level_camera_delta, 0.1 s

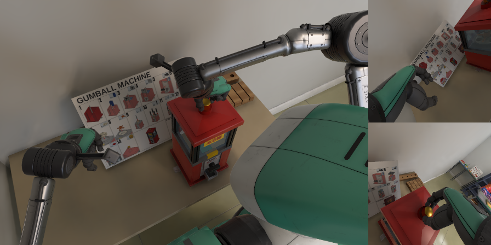R 65 568 449, 1 100 1, 62 -1 79, 24, tips 14 26 125, 24 65 125, 6 65 125, -10 43 56, -22 42 51. L -225 610 300, -1 100 1, 8 1 -100, 39, tips 14 -20 124, 24 -74 126, 7 -74 126, -10 -40 66, -21 -39 59. Base. Camera 925, 1 83 56, 100 -1 0

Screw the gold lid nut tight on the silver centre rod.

R501500500500470499503t500499499i500502500m500503500r500500500l500500500 L501500500500500500499t500500500i500499500m500500500r500500500l500500500 B500500500
